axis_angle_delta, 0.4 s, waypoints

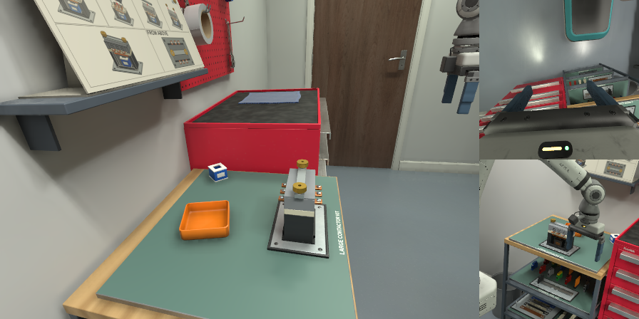R 365 -315 1030, 0 0 -100, 0 100 0, 110. Base. Camera 622 486 1199, 36 -84 -40, -93 -37 -7

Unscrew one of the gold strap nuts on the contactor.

position: 0.1 0.0 -0.1; rotation: 0.01 1.00 0.03 0.1
base: 5.3 0.0 0.4
